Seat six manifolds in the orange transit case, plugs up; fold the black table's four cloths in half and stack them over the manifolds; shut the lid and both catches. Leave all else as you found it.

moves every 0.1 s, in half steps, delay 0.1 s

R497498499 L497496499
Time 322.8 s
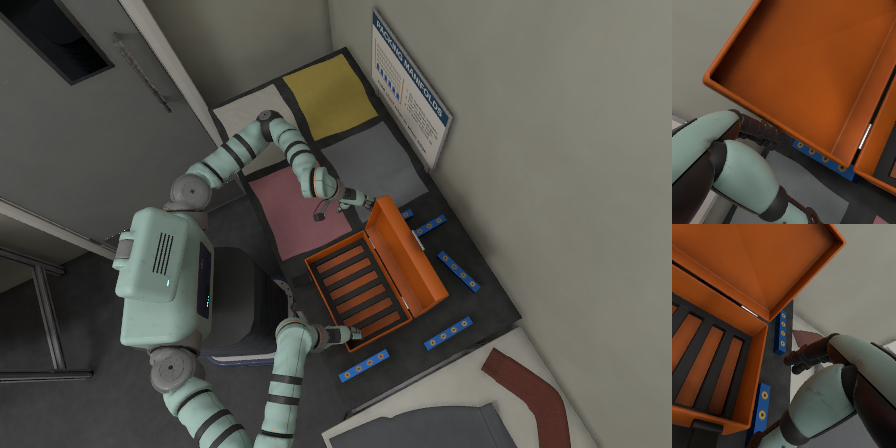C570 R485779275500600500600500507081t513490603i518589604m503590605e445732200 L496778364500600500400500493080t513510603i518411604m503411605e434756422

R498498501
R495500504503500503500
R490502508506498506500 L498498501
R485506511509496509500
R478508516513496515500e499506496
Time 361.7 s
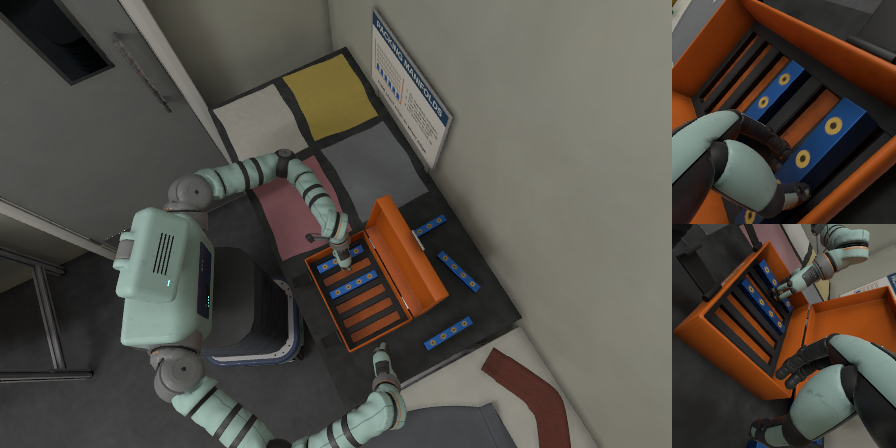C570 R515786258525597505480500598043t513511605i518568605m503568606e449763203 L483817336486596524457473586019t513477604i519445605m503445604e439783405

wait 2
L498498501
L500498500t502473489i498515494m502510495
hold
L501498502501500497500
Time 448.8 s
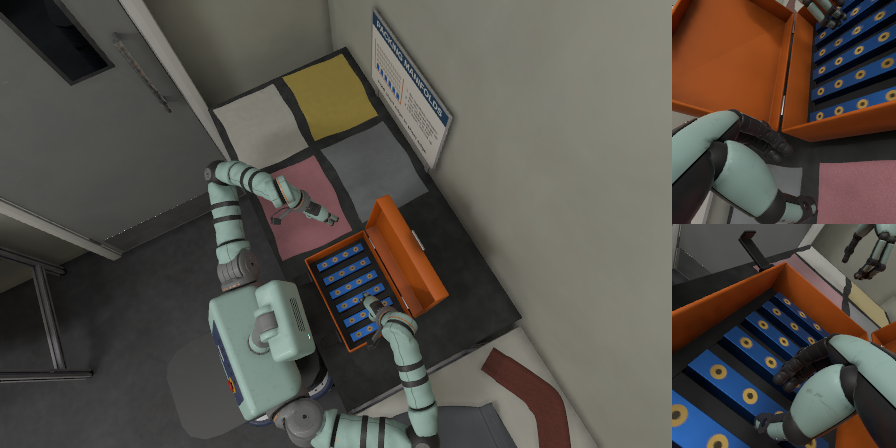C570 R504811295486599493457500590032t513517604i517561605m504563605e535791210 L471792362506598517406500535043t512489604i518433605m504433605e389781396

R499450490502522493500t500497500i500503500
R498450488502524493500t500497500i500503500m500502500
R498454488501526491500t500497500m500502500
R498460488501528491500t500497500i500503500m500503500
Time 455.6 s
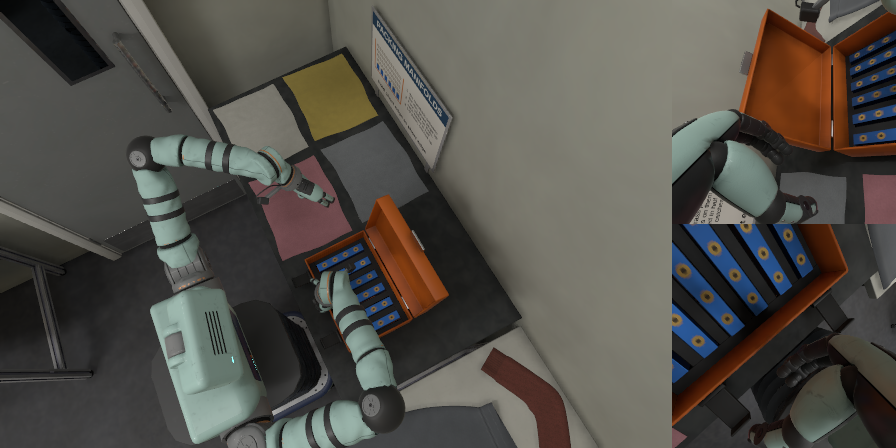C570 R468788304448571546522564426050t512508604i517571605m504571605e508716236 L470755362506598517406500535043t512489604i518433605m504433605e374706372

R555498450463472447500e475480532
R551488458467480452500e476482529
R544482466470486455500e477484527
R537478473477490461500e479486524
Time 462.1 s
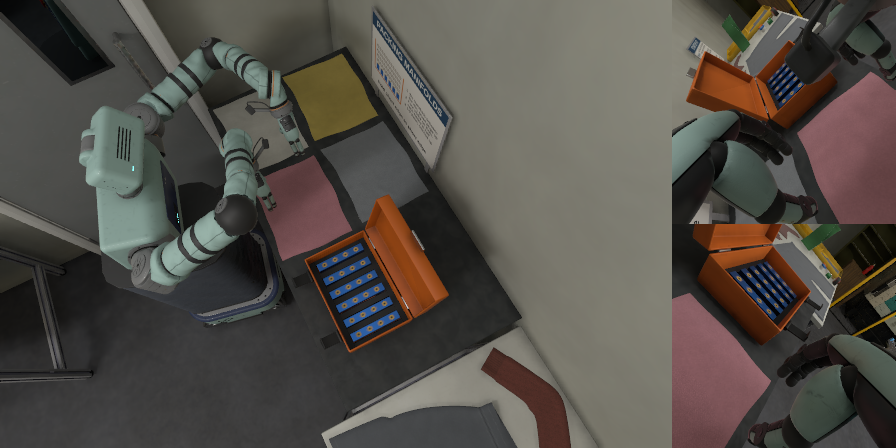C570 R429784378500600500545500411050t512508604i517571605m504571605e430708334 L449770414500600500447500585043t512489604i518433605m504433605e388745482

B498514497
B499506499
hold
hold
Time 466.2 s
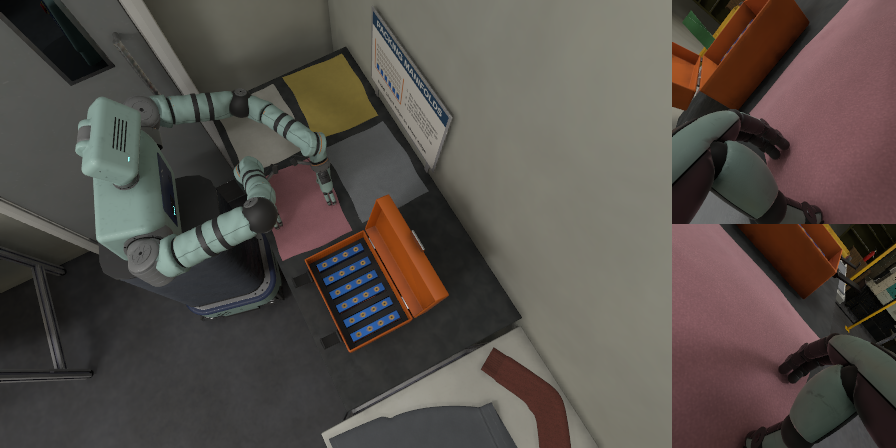C570 R427823377500600499541499409060t512503604i518575605m503575605e436736344 L470823396500600500460500591059t513496604i518425605m504425605e402777458

Rt501512500i500493500m500496500
Rt501515500i500492500m500495500 Lt501499500
Rt501516499i500492500m500493500 Lt501497500i500502500m500503500
Rt501519498i500491499m500492499 Lt501493500i500504500m500502500
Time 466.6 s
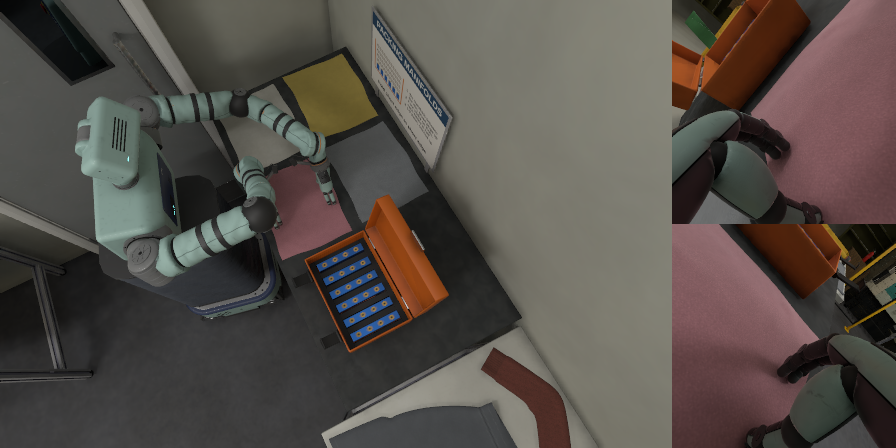C570 R427823377500600499541499409053t513506604i518570605m504574605e436736345 L470823396501600499459501591058t512496604i518426605m504425605e402777459

Rt500513499i500494500m500494500 Lt501483499i499511499m500506499
Rt500508499m500495500 Lt502473497i499516499m500510499
Rm500497501 L499502498t502470495i499517498m500512499
Rt500501500i500498500m500499500 Lt502476495i500511498m500509499
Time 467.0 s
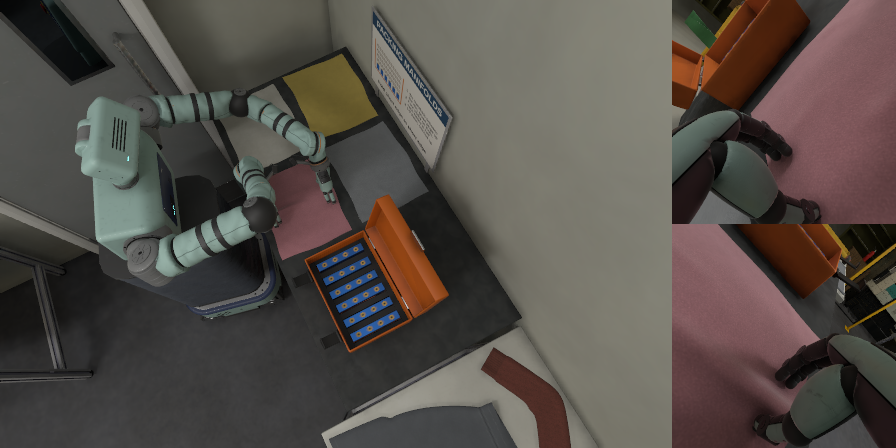C570 R427823377500600499541499409036t513517604i518565605m504567605e436736344 L470823396501600500459501591044t513490604i517437605m504429605e402777459

Rt500494501i500502500m500502500 Lt501489498i500505499m500507500
Rt500490501i500505500m500504500 Lt499501501m500506500
Rt500490501i500506500m500504501 Lt499506503i500498502
Rt500489501i500507500m500503501 Lt499506502m500504500
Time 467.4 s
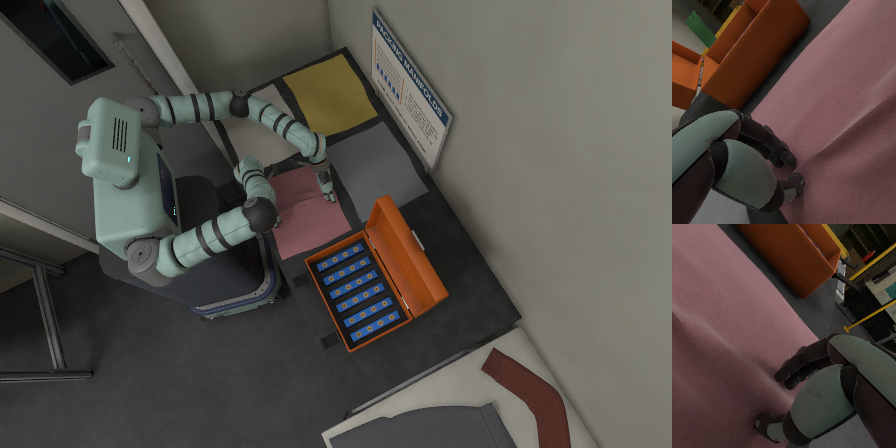C570 R427823376501600499541499409035t513518604i518564605m504567605e436736345 L470824395501600499459501591014t514469601i517447603m504437604e402777458

Rt499488501i500506500m500503501 Lt499505502
Rt499487500i500504500
Rt499486500i500501500m500504501 Lt500503501m500502501
Rt500486500i500499500
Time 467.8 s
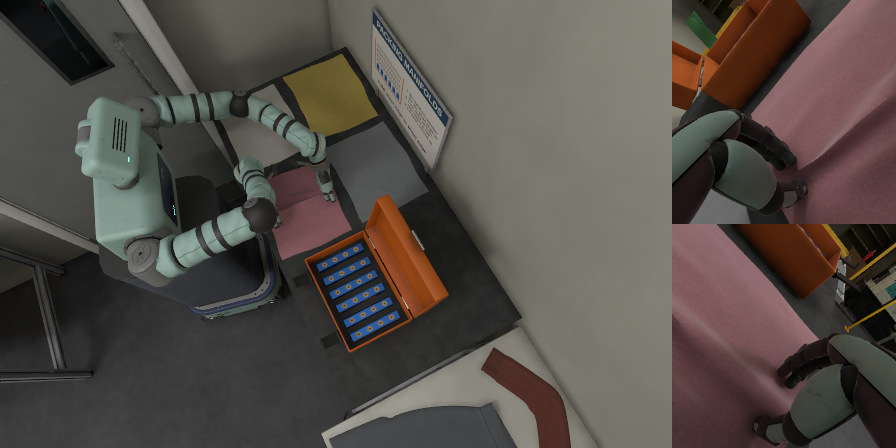C570 R427823376500600499540499409042t513515604i518571605m504568605e436736344 L470823396501600499459501591017t513473603i517446605m504441604e402777459

Rt500490500i500496500m500502501 Lt500504501
Rt500503500i500497500m500499500 Lt500506501i501496501m500499500
Rt501514499i500494500m500497500 Lt500511501i501491501m500494500
Rt501522497i500490499m500494499 Lt500515501i501487500m500491500
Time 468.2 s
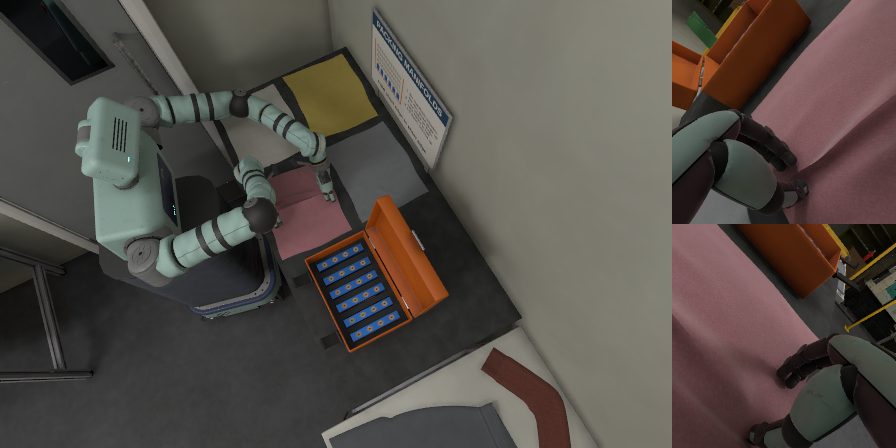C570 R427823376500600499541499409047t513508604i518569605m504568605e436736344 L470823396501600499459501591018t513474603i517446605m504441605e402777458

Rt502523496i500489499m500493499 Lt499515501i500487500
Rt501516497i500493499m500493499 Lt499514500i500488500m500494500
Rt500507499m500494500 Lt499514500i500493500m500496500
Rt499498501i500499500 Lt500514500i500499500
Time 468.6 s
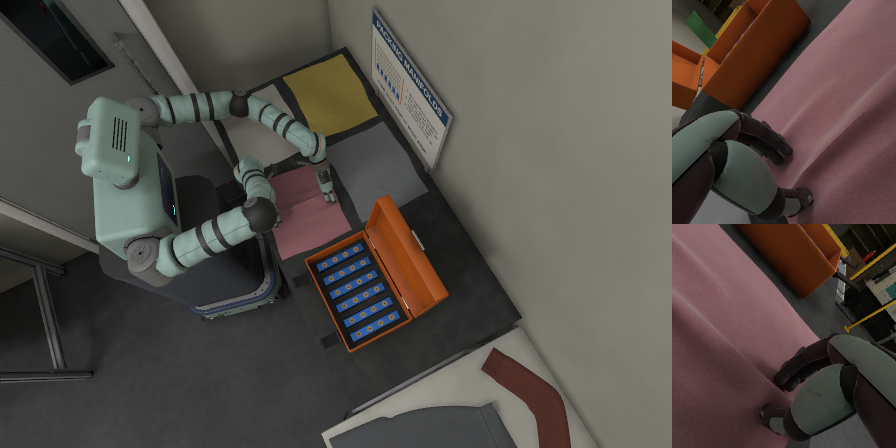C570 R427823376500600499541499409021t514528602i518560604m504563604e436736344 L470823396501600499459501591037t513482604i518433605m504433605e402777458

Rt499496502 Lt500510501i500503500m499499501
Rt500494502i500502501m500499501 Lt500497500i500503500
Rt500490502i500505501m500502501 Lt501484499i500508500m500504500
R499502503t500487502i500506501m500504501 Lt502474495i500514498m500508499
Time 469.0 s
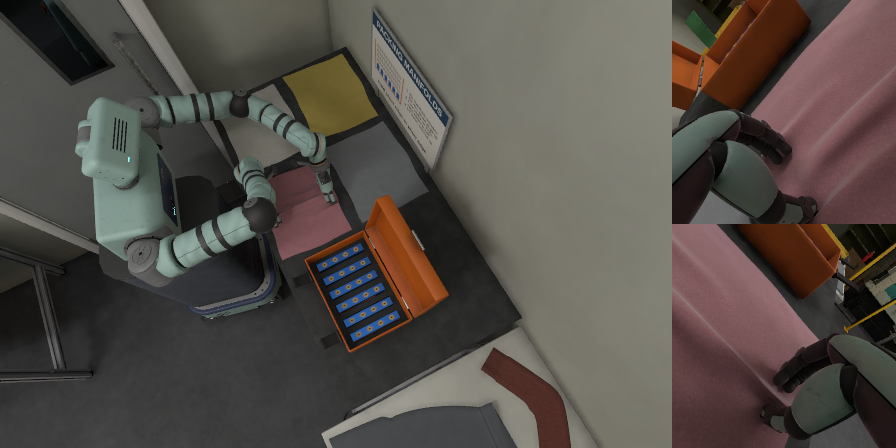C570 R427823376501600499541499409021t513526603i518559604m504562605e435736345 L470823395501600499459501591044t512489604i518433605m503432605e402777458

Rt499487501i500506500 Lt502473493i500515497m500510498
Rt500486501i500506501 Lt501484496i500509498m500509499
Rt500486500i500505500m500504500 Lt500498500i500502500
Rt500486501m500504501 Lt499506503i500498501
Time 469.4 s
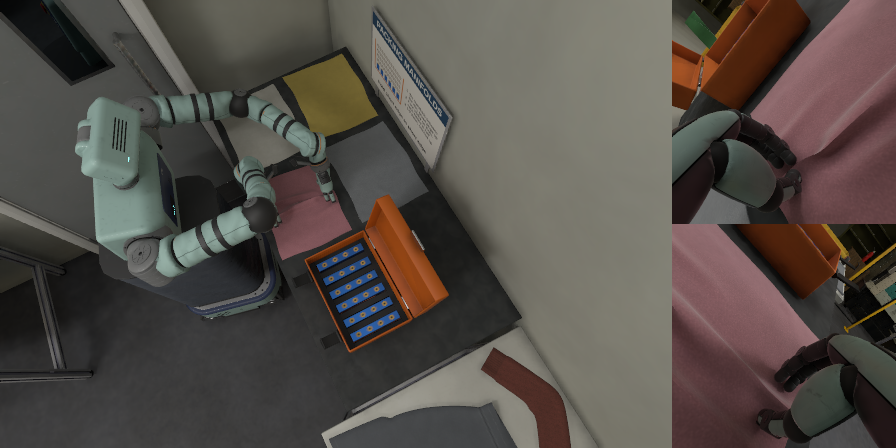C570 R427823376500600499541499409031t513520604i517564605m504563605e436736345 L470824396501600499459501591008t514463599i518447603m503438604e402778458

Rt500488500i501505500 Lt499507503i500497501m500503500
Rt500489501m500504501 Lt499506503i500497502
Rt500496501i500499501m500501501 Lt500505502i500497501
Rt500507500i500496500m500499500 Lt500506502i500496501m500501501
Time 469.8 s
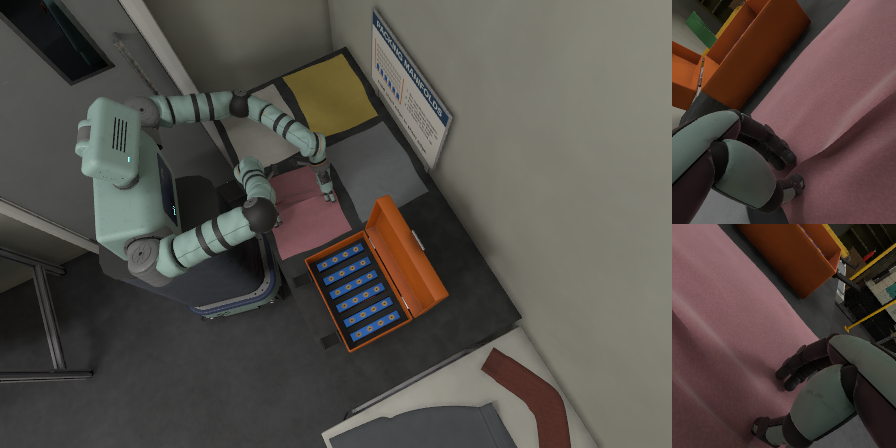C570 R427823376500600499541499409040t513513604i518567605m504564605e436736344 L470824396501600499459501591014t513469602i518445604m503440604e402778458

Rt501516497i499490498m500496499 Lt500510502i500494501m500497501
Rt502524494i499484497m500493498 Lt500514502i500492501m500495501
Rt502522495i500487498 Lt500514501
Rt501511498i500495500m500495500 Lt500515501i500494501m500496501
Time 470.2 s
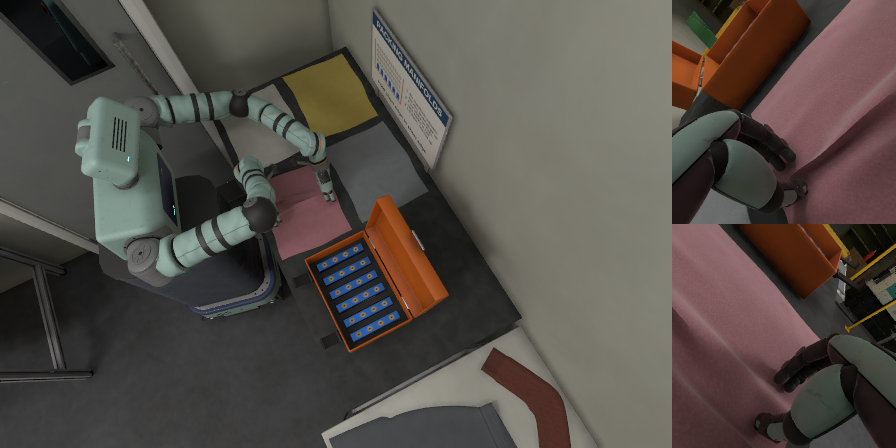C570 R427823377500600500541499409024t513523603i517558604m504562604e436736345 L470823396501600499459501591021t513474604i518441605m503440605e402777459

Rt499498502i500500501 Lt500514500i500495500m500496500
Rt499494503i500502501 Lt500513500i500495500
Rt499494502m500497501 Lt500510500
Rt499495502i500503501
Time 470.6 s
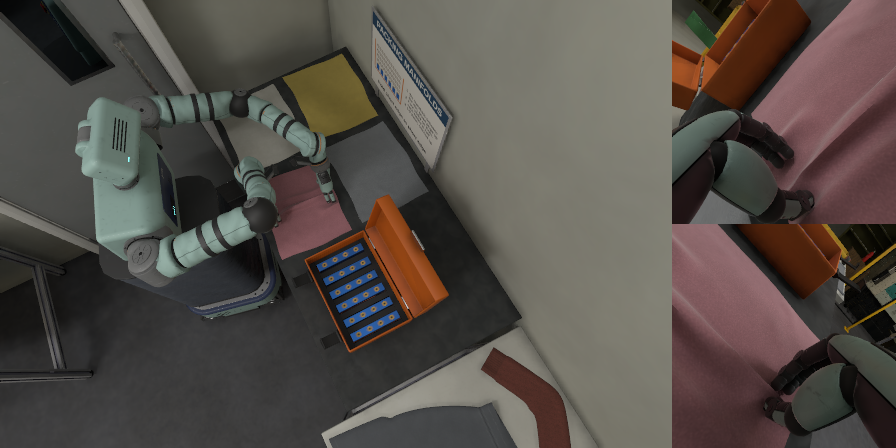C570 R427823376500600499541499409012t514531602i517553604m504559604e436736345 L470823396501600499459501591036t513485604i518437605m503436605e402777459

Lt500501501i500501500m500501500
Rt500495501i500503501m500498500 Lt500494500i500503500
Rt500491501i501505501m500501500 Lt501482497i500511498m500505499
Rt499489501i501507500m500502500 Lt502472493i500517496m500508498
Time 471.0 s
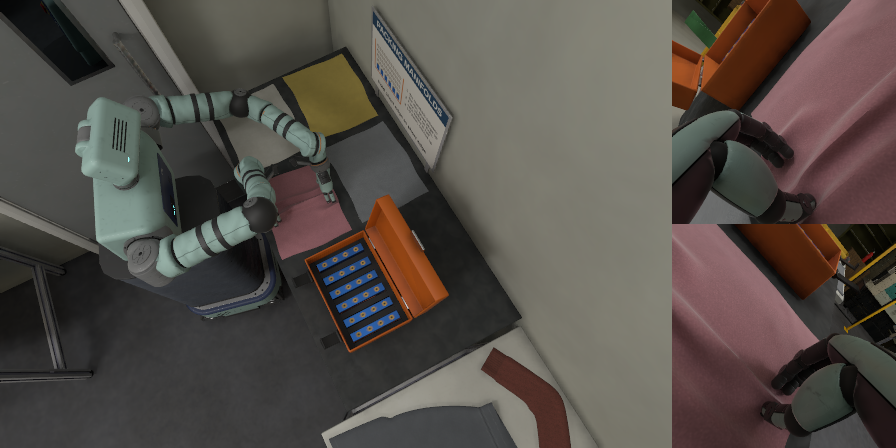C570 R427823376501600499541499409016t513528603i517555605m504559605e435736345 L470823396501600500459501591037t513486604i518437605m503436605e402777458

Rt499489501m500502500 Lt503470491i499517495m500510498
Rt499489501i500507501m500502501 Lt502483495i499510498
Rt500488501i500506501 Lt500499501i500501501m500505500
Rt500487501 Lt499504503i500500502m500502501
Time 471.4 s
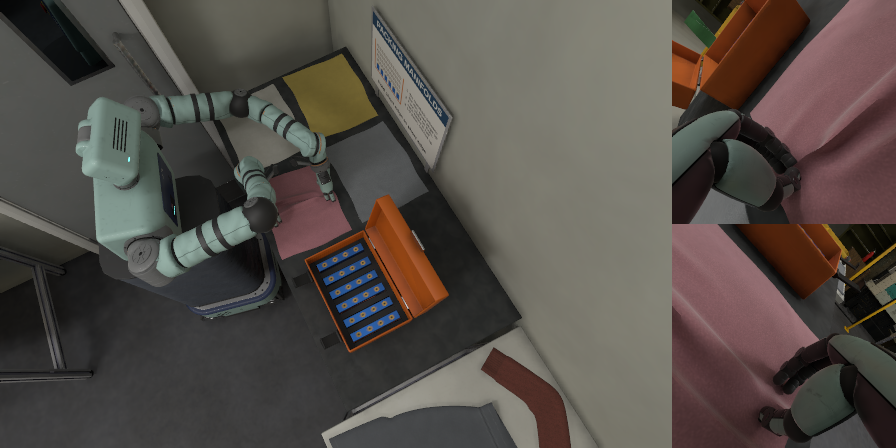C570 R427823376500600499541499409025t513522603i518559605m504560605e436736345 L470824396501600499459501591002t515463599i517451602m503445603e402778458

Rt500495501i500502501m500500501 Lt499505503i500499501m500501501
Rt500505500i500498500m500499500 Lt499507503i500497501m500499501
Rt501514498i500493499m500496499 Lt499511502i501493501m500496501
Rt502522494i500488497m500494498 Lt499513502i501490501m500494501
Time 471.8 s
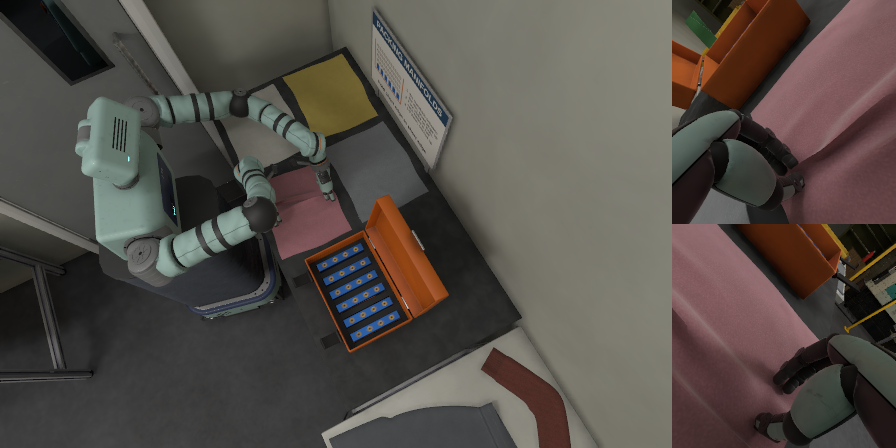C570 R427823377501600499541499409030t513518604i518560605m504561605e435736345 L470824396501600499459501591007t514468602i517450604m503446604e402777459

Rt502522494 Lt499513502i501490501
Rt501512497i500495499 Lt499512502i500492502m500495502
Rt499499502i500500501m500497501 Lt499511501i500494501m500496501
Rt499494503i500503501m500498501 Lt500511501i500495501m500496501
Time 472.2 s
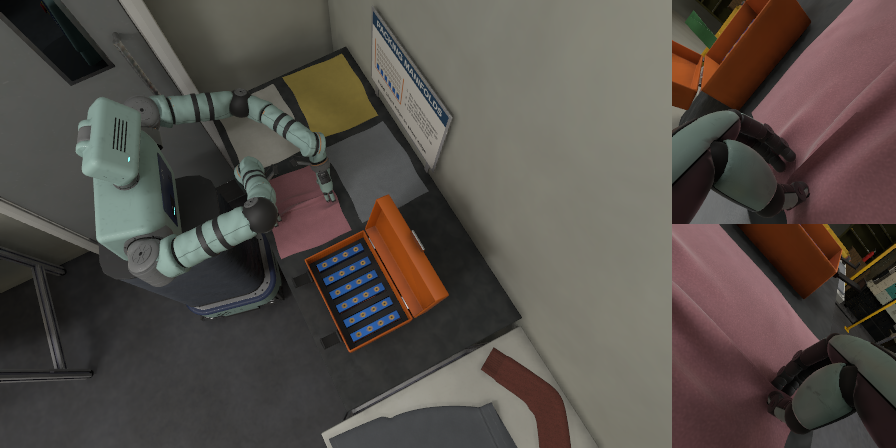C570 R427824376500600499541499409003t514537600i518550603m504556603e436736345 L470823396501600499459501591023t513477604i518441605m503442605e402777459

Rt499494502i500503501 Lt500507501i500498501m500499501
Rt499494502i500504501m500499501 Lt500497500i500502500m500501500
Rt499491502i500505501m500500501 Lt501486497i500508498m500504499
Rt499490502i500506502m500501501 Lt502476494i499514496m500507498
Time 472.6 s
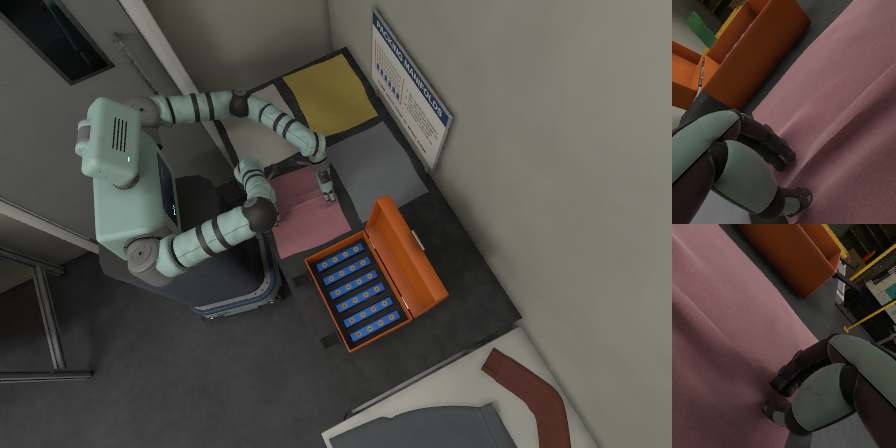C570 R427823376501600499541499409011t513531603i518552604m504557604e436736345 L470823396501600499459501591027t513481604i518441605m503441605e402777459

Rt500490502 Lt502476493i499514496m500507498
Rt500490501i500505501 Lt501487496i500507498
Rt500490501i500506501m500501501 Lt500499500i500501500m500504500
Rt500495501i500503501m500499501 Lt500501500i500501500m500502500
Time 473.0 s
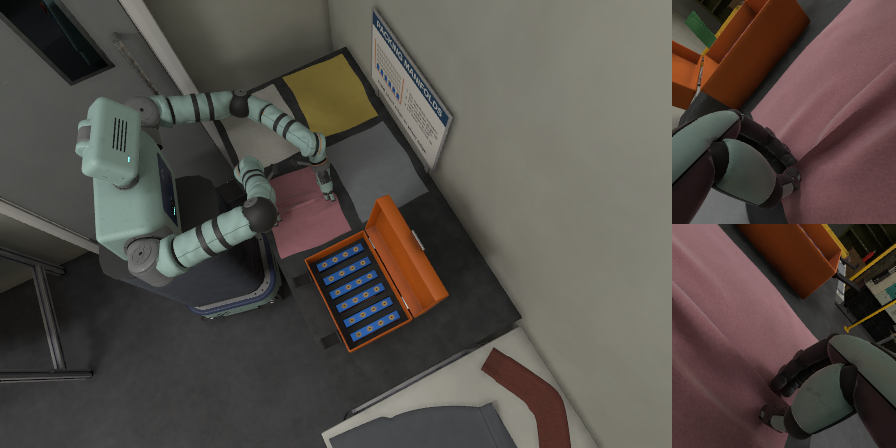C570 R427823377501600499541499409018t513525603i518554605m504557605e436736345 L470824396501600499459501591001t514463600i517451603m503447603e402778459

Rt500498501m500501501 Lt499506502i500498501m500500501
Rt501508499i500496499m500498500 Lt499511503i501495502m500498501
Rt501516495i500491497m500495498 Lt499512503i501493502m500497501
Rt502524491i500485495m500492497 Lt500507503i500496502m500499502
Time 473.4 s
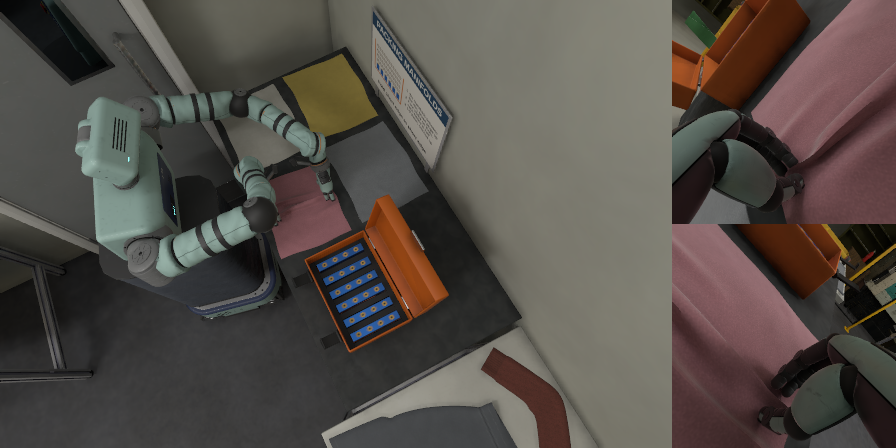C570 R427823377501600499541499409018t513525604i518554605m504557605e435736345 L470824396501600499459501591009t513470603i517450604m503447604e402777459

Rt502523490i499486495m500491497 Lt500505502i500496502
Rt502514494m500492498 Lt500500501i500499501m500499501
Rt501511495i499491497 Lt500494498i500504499m500502499
Rt502515493i500488495m500492498 Lt501488497i500507498m500503499
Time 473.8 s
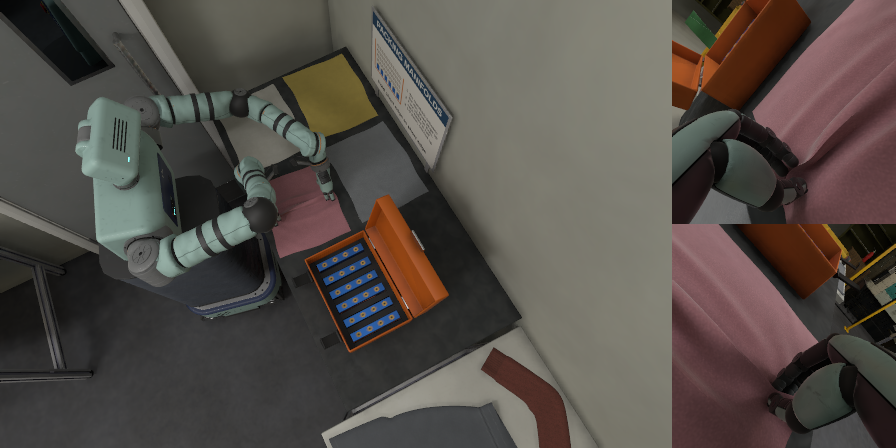C570 R427824376501600499541499409001t513537601i517548603m503553604e436736345 L470823396501600499459501591011t513472604i518448605m503447605e402777459

Rt502514494i500488496 Lt501488496
Rt502516492i500487495m501491498 Lt502485494i499512496m500505498
Rt502517491i499486494 Lt502483492i499515494m500507497
Rt502518491i499486494m500491497 Lt502483491i499515493
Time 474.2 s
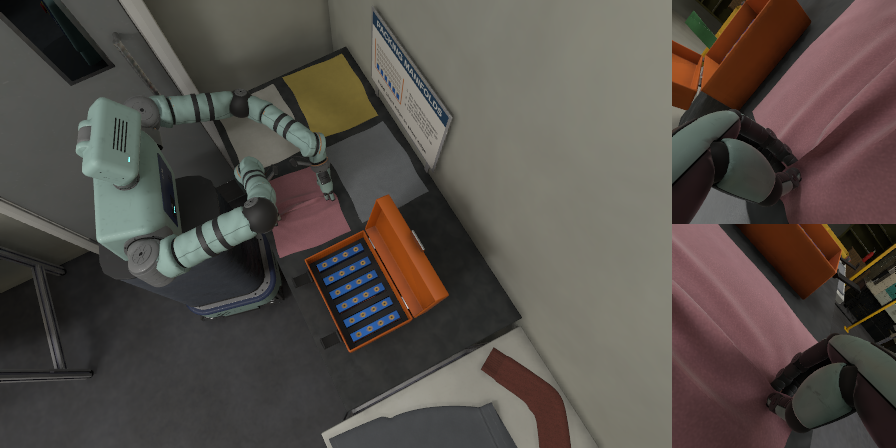C570 R427823376500600499541499409001t514536601i518547604m504552604e436736345 L470823395501600499459501591000t514462601i517451604m503451603e402777459

Ri499485494 Lt502482491i500516493m501505498
Rt503519491m500493497 Li500517493
Rm501493497 Lm501505498
Ri503484493 Lt501482490m500505498
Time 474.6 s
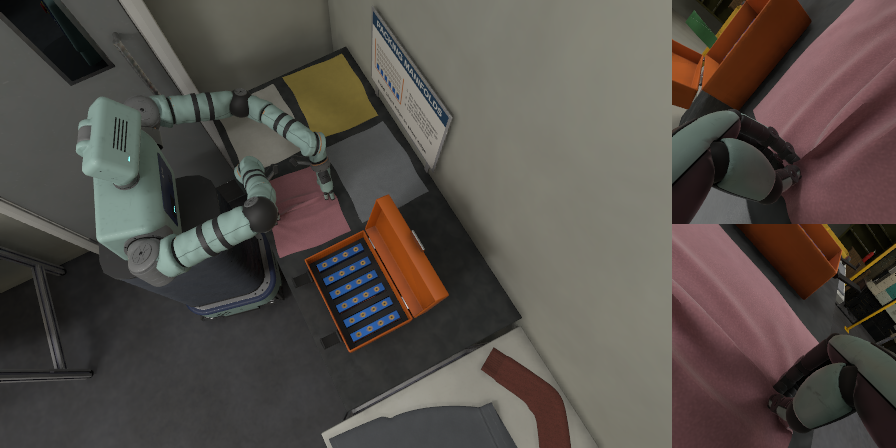C570 R427823377501600499541499409000t512537601i514548604m503549604e436736345 L471823396501600499459501591000t515461601i520451605m504453603e402777459

Rt504520490m501493497 Li496517492m500506498
hold
Lt501481490
Li494516493
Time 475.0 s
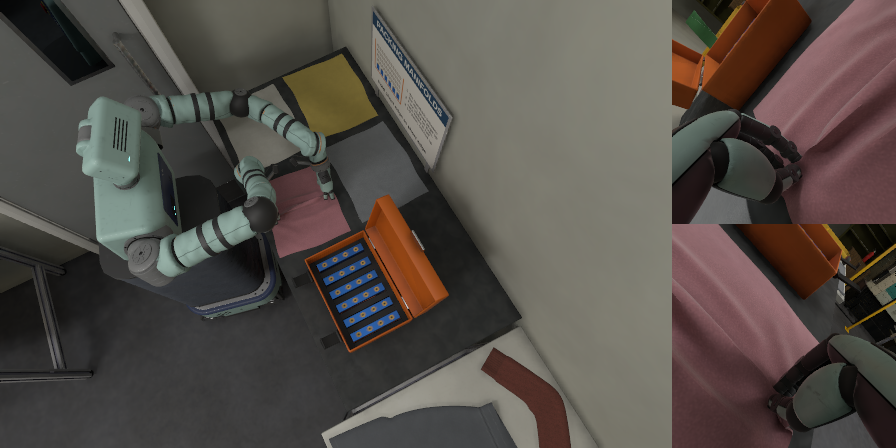C570 R427823377501600499541499409000t512537602i514548604m504549604e436736345 L470823396501600499459501591000t516460601i523453604m504455603e402777459

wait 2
Lt501481490m500506498
hold
R497500499 L497500499m500506497
R497496499 L497496499i493516493m500507497
R497492497 L497492499501502502500t501480489
R497488497m500493497e504504492 L497488499i494517492
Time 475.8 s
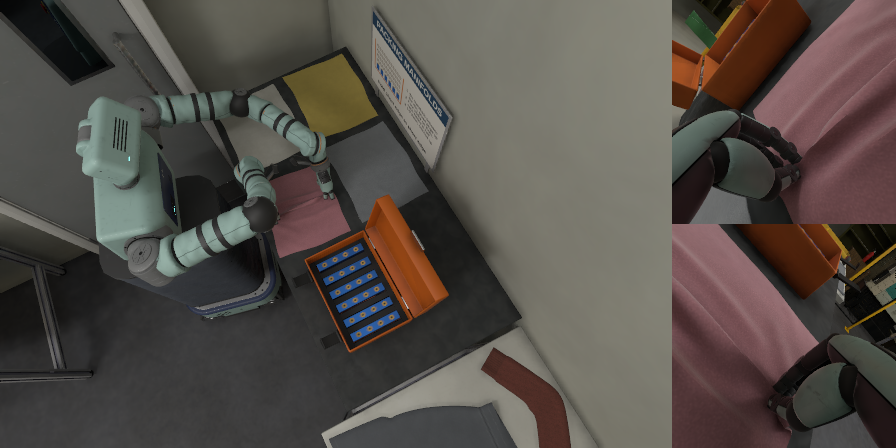C570 R427823377500600499541499409000t512537602i514548604m504548604e435736345 L470823396501600499459501591000t513460601i520453605m504455604e402777459

R497486499e503498491 L497484497i498519491
R497482499503500501500m500493497 L497480499502500499500
R497476499 L497476499m501508496
R497472499 L497474499
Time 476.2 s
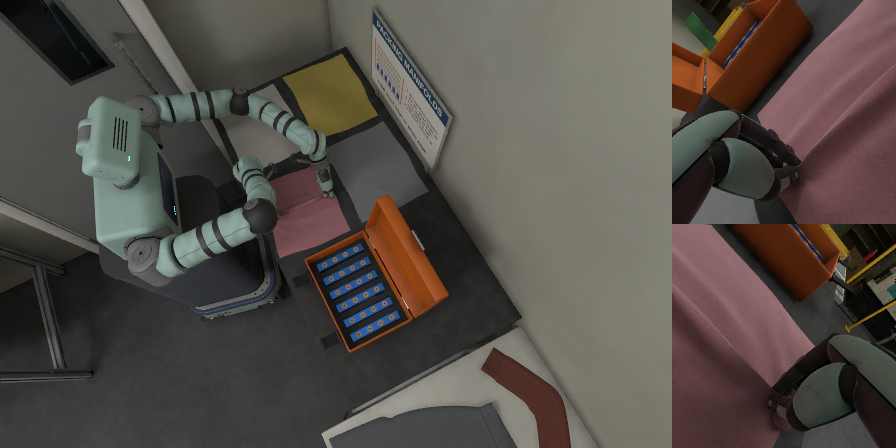C570 R427820377500600500541500409000t512537602i514548604m504548604e436735343 L470820396500600500460500591000t512460602i519453605m503455604e402775459

R499468498i503483493 L498468501t504480489
R499466498 L497466499
R498466501 L497464499
R498468501t504521489i503483492m500493497 L497466499
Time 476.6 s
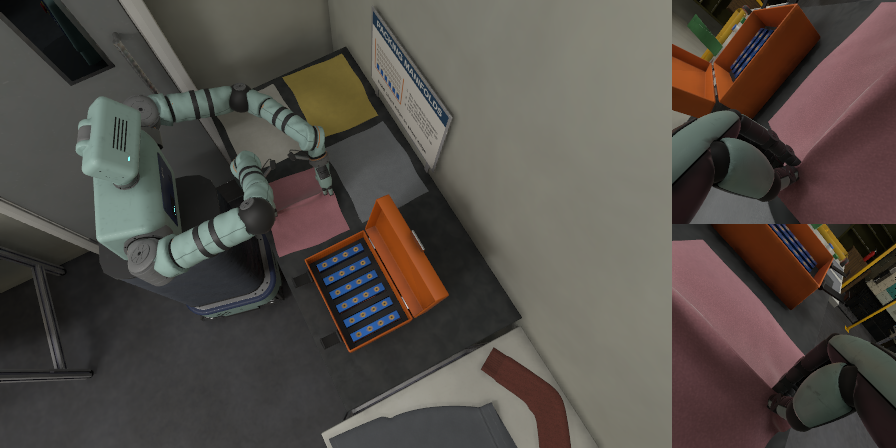C570 R427813376500600500541500409000t512536602i514547604m504547604e435729341 L470813396500600500460500591000t513460602i519453605m504455604e403772460

R497470499 L497470499
R497476497 L497476499
R499484498i500482492 L497482499
R500490500t502521489
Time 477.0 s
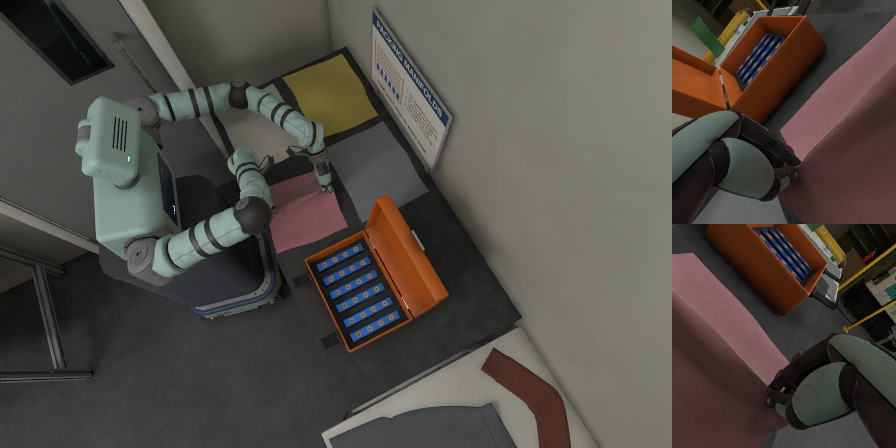C570 R427808376500600500541500409000t514537602i518547604m504545603e434725340 L470808396500600500460500591000t513460602i519453605m504455604e404769460

L499494498
R497498499m500495498
hold
hold
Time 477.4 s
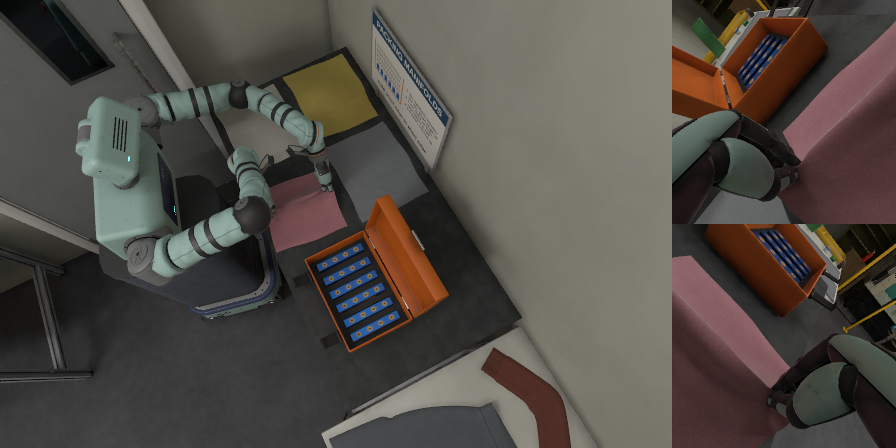C570 R427807377500600500541500409000t513538602i514547605m503545603e434724340 L470807396500600500459500591000t513459602i519453605m504455604e404768460

Rt503521489m501495498
hold
R498496501 L496496501
R498492501i502481491m501494497 L497494503500498500500
R498488501497500499500t503522488 L497488503
R498482501 L498480501497498499500
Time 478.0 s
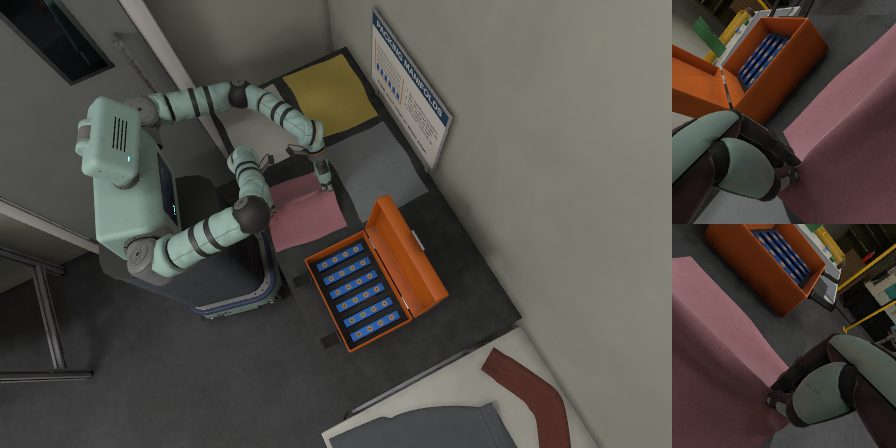C570 R427807377500600500541500409000t515538602i516547605m504544603e434724340 L470807396500600500459500591000t513460602i519453605m504455604e404768461

R497474499497498499500 L498474501
R499468498497498499500 L497468503497498499500
R501462497497498497500 L497462503496498499500
R499458498495498497500 L499458503495498497500
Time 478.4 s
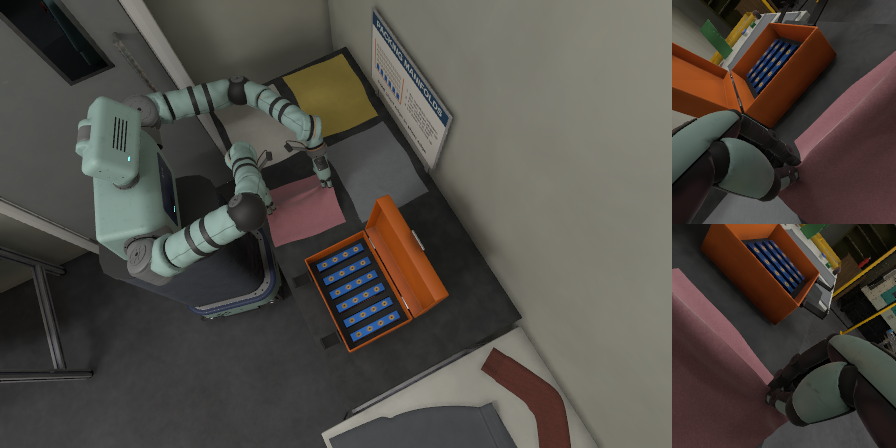C570 R427801377501600498542498409000t515539602i519547605m504544603e432720340 L470801397501600498457502590000t513460602i519453605m504455604e404766462

R500456500495498497500 L499456503495498497500
R502456499495498497500 L499454503495498497500
R501456497495496497500 L499456503495498497500
R501456497495496497500 L499456503496496499500
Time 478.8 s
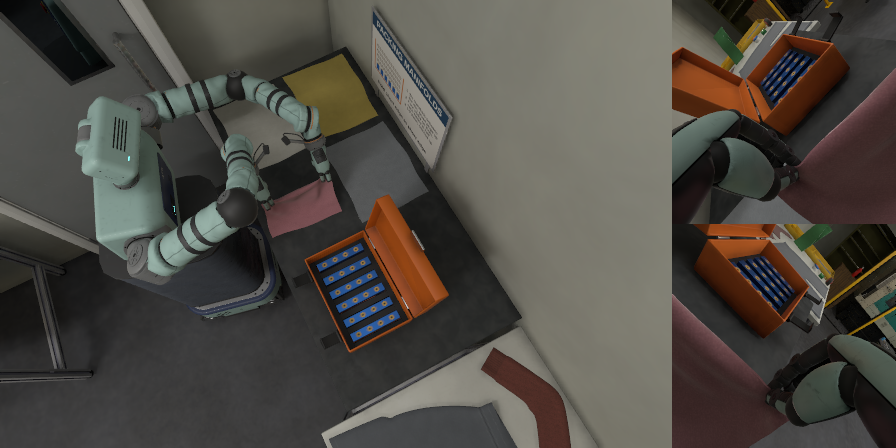C570 R428792377503600494543493410000t515539602i519547605m504544603e429712340 L470792398503600494456507590000t513460602i519453605m504455604e403762464

R503460497495494497500 L498458507497492499500
R507462496496490499500 L497462511497488497500
R511466494497484499500 L498464513497486497500
R516470490497480497500 L497468518497482499500
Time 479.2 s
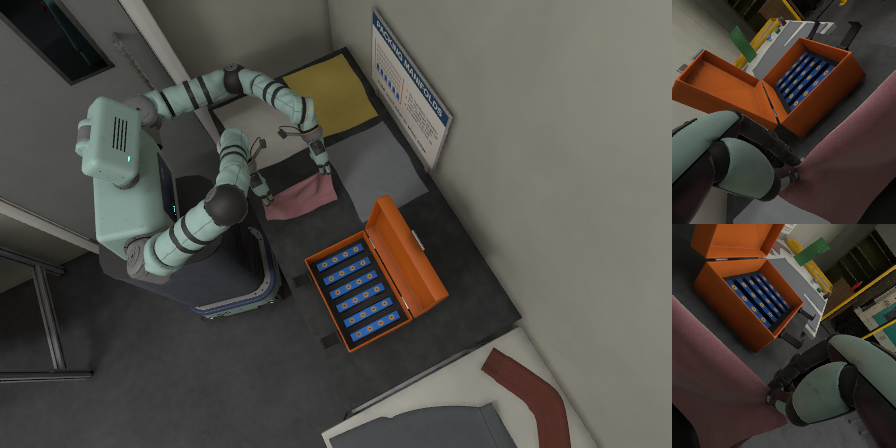C570 R429783376505600491549490414000t515539602i519547605m504544603e425705339 L471783400505600491450510586000t513460602i519453605m504455604e403758467

R520472489497478497500 L497472522497476499500
R521474489497474499500 L497476522497474499500
R525478487499470498500 L496478525497472499500
R528478489499470498500 L494478525499470498500e484474527
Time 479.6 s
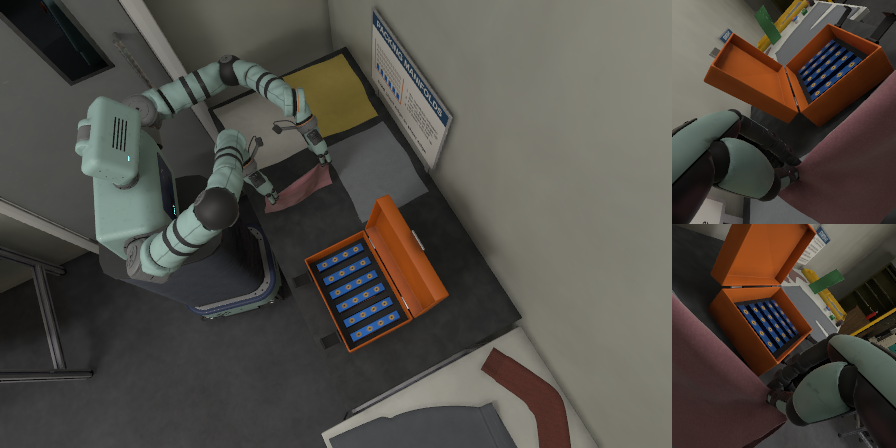C570 R434778374508599491565488425000t515539602i519547605m504544603e422699334 L470778405508599491435512575000t513459602i519453605m504455604e400755472

R528478490499470498500 L493478523500470500500
R530478490497470499500 L493476523500470500500
R531478492497470499500 L491476524499470498500
R532478494499470498500e503498459 L490476520499470498500
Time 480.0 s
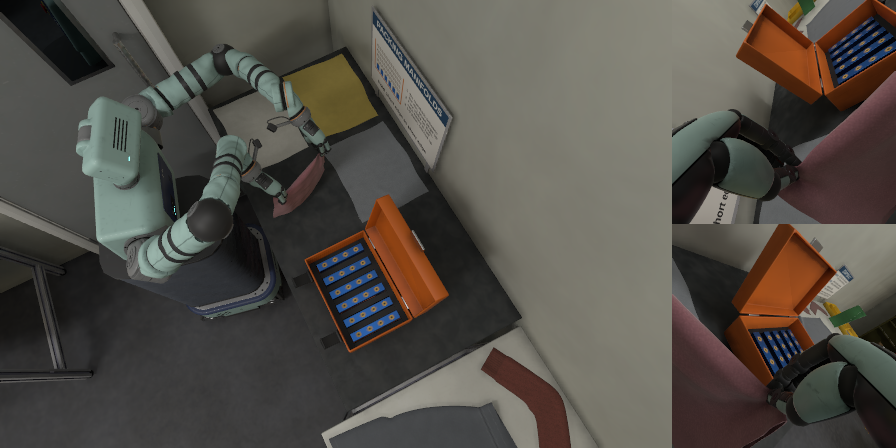C570 R442774372510599492580487442000t515540602i519547605m504544603e420696327 L470774411510599493420513558000t513459602i519453605m504455604e396749478

R532478494501470497500 L489478518500470500500
R534478495501470497500 L489478518499470498500
R535478497499470496500 L489478516499470498500i497520491
R534478499499470496500 L486478515500470500500
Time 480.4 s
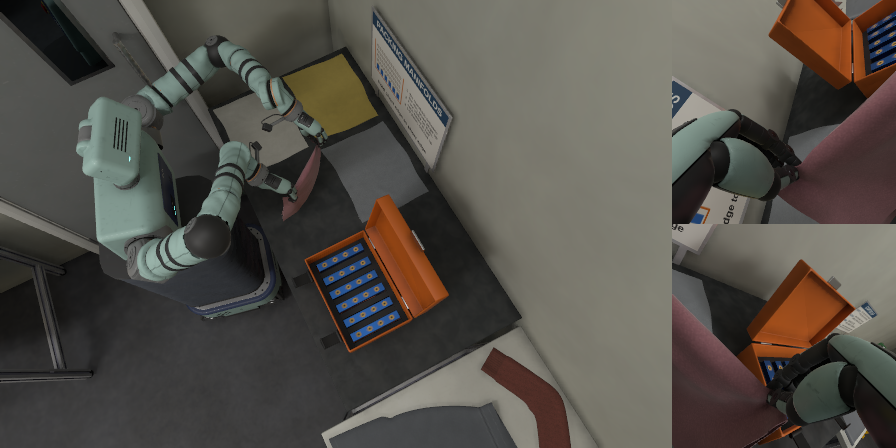C570 R450769371513599495591486462000t515540602i519547605m504544603e420695317 L468769415513599494409515538000t513459602i519452605m504455604e393744481

R534476499499470498500 L486476515499470498500
R536478501499470498500 L487478513499470498500t503479488
R537478502501470497500 L487478511500470500500
R535478503501470497500 L487476511502470499500
